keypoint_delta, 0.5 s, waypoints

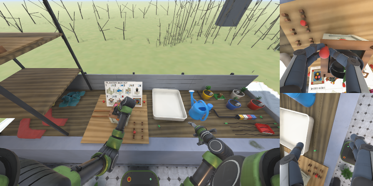R 389 673 258, 18 91 37, 29 31 -90, 124, tips 0 -71 145, 12 70 147, -12 70 147. L -145 749 434, 0 100 0, -96 0 28, 6, tips 0 11 142, 12 -12 145, -12 -12 145. Base. Head 0 46. Camera 928, 0 72 70, 100 0 0

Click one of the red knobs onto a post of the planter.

R500500499502501496499498504t500500500i500500500m500500500 L500487500507499498495499501t500482491i500516493m500514494 B500500500 E505500
